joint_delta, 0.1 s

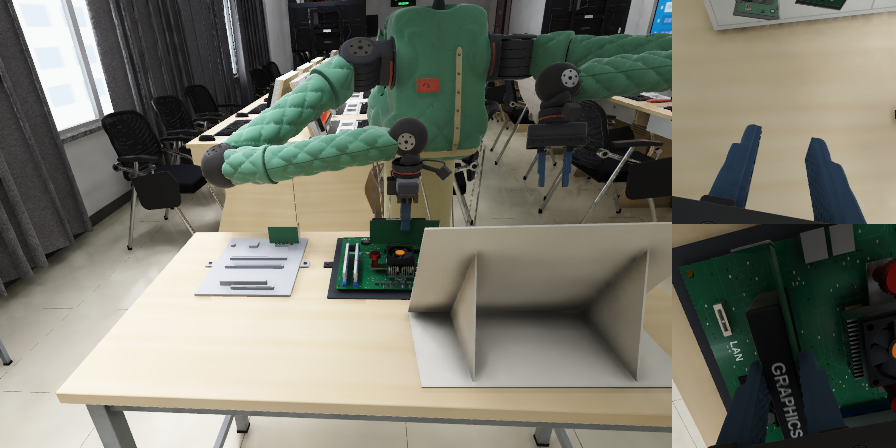R joints 53 50 -64 132 -110 103 -10, 556 -173 895, 0 -1 -100, 99 -11 0, 22. L joints 91 51 -94 135 -115 81 -117, 619 134 1006, 39 -8 -92, -38 -92 -8, 34. Torso joints 672. Base. Camera 1452 -334 1325, -90 -1 -43, 2 100 -5

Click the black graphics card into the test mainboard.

R495501496499491493498478 B500500500
